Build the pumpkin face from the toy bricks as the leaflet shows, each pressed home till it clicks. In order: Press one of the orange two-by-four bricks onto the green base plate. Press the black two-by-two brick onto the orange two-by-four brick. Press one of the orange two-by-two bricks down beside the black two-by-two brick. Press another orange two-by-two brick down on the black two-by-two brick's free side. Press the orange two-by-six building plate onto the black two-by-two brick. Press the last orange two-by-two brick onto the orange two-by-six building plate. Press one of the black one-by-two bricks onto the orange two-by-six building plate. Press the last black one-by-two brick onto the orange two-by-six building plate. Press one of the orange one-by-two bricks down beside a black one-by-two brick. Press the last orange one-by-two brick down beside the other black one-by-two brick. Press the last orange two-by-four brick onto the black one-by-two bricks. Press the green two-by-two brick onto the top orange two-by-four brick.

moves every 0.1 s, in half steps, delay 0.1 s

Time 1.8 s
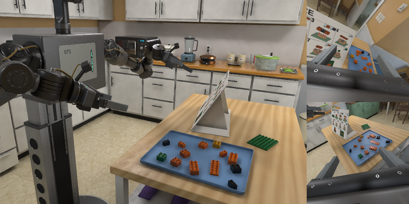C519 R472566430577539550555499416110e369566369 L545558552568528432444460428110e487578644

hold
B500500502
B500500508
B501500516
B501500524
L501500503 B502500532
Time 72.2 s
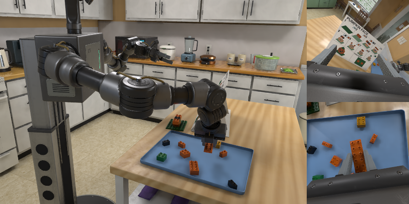C519 R558619464516584552595500470031e489553407 L529558615590528466478460411110e438579675

R472488606500502500500
R469490607
R469490607
R470490605
R470492605
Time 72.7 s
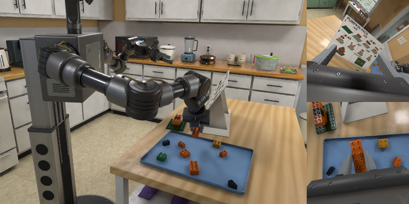C519 R550616492517584551595500469031e492557415 L530558615590528466478460411110e438578675

R470494605
R469494607
R470494605
R469496607
R471496604501502498500e519514577
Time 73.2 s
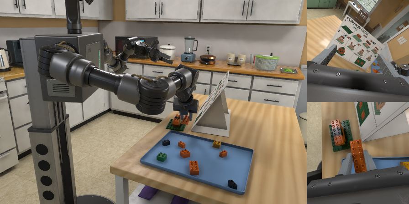C519 R542615520517584551595500469031e499559430 L530558615590528466478460411110e438578675

R471498604
R472504602
R476516588
R479528572
R487534542
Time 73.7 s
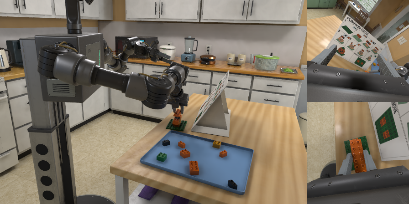C519 R536617546517584551595500469031e503562451 L530558615590528466478460411110e439578675

R495532515
R499520502502500501500
hold
hold
hold
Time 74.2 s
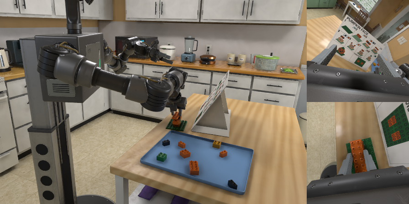C519 R534622549517584552595500468031e502566456 L530558615590528466478460411110e439578675

R504502497500498500500
R509504495500496500500
R509504495500496500500
hold
R500502500
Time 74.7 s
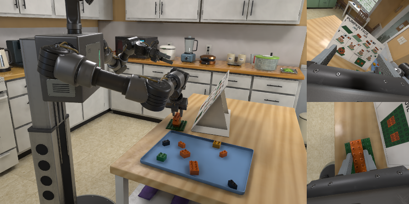C519 R536623549516584552596500471031e502565456 L530558615590528466478460411110e438578675

R498504499
R498504499
hold
R500502500
R500504500
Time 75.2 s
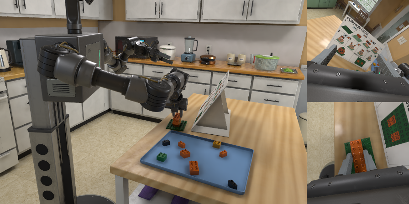C519 R536623549516584552596500471031e502566456 L530558615590528466478460411110e438578675

R500506500
R500508500
R500512500
R498516499497500501500
hold
hold
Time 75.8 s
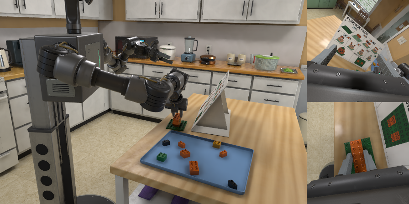C519 R536624549517584552596500471031e502566456 L529558615590528466478460411110e438579675

R500508500499500502500
R500504500501500503514
R500502500502500501508
R500500500500500500500
hold
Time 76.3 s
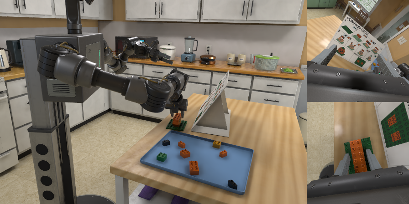C519 R536624549516583553596500471044e502567455 L530559615590528466478460411110e438579675

hold
hold
R500498500
R502486501
R501474503
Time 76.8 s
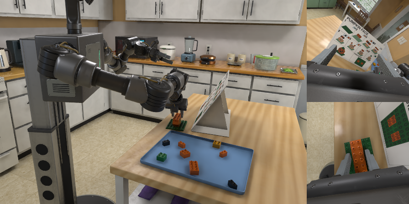C519 R536623549516584552596500471039e502566456 L530558615590528466478460411110e438578675

R499478502
hold
hold
R503500499500500500475
hold
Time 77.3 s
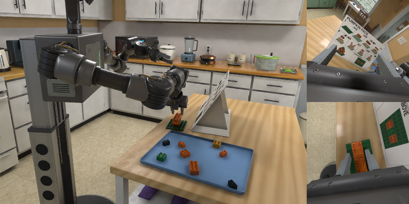C519 R536620549516584552596500471039e503564456 L530558615590528466478460411110e438578675

hold
hold
R498502499
R498508499
R500516500
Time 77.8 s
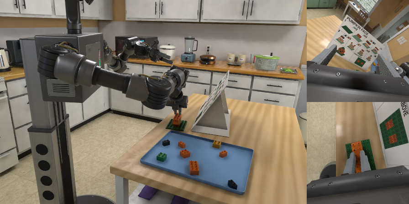C519 R536620549516584552596500471014e503564456 L530558615590528466478460411110e438578675

R500522500499500502500
R498526499497500501500
R499534497495500502500
R499540497
R501544498494500504500
